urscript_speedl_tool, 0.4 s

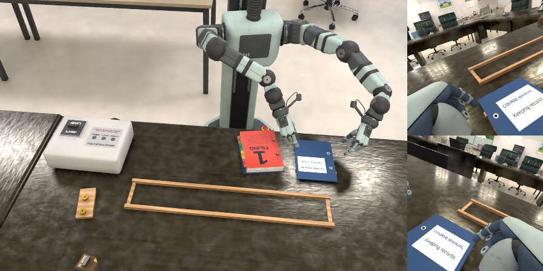R 369 1062 1040, 53 85 -4, -8 0 -100, 36, tips 12 6 104, 12 73 105, 5 37 62, -8 34 55. L 555 1069 1007, -54 84 6, 12 0 99, 36, tips 13 -6 105, 12 -73 105, 5 -37 62, -8 -34 55. Base. Camera 1170, 0 71 71, 100 0 0

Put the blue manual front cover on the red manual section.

speedl(in_tool([-0.016, 0.003, 0.021, -0.01, 0.00, 0.02]), a=5) # right
rq_move(141) # right
set_thumb([0.000, 0.000, 0.000]) # right
set_index([0.000, 0.000, 0.000]) # right
set_middle([0.000, 0.000, 0.000]) # right
set_ring([0.000, 0.000, 0.000]) # right
speedl(in_tool([-0.008, 0.000, 0.022, 0.00, 0.00, 0.00]), a=5) # left
rq_move(141) # left
set_thumb([0.000, 0.000, 0.000]) # left
set_index([0.000, 0.000, 0.000]) # left
set_middle([0.000, 0.000, 0.000]) # left
set_ring([0.000, 0.000, 0.000]) # left
set_base([0.000, 0.000, 0.000])
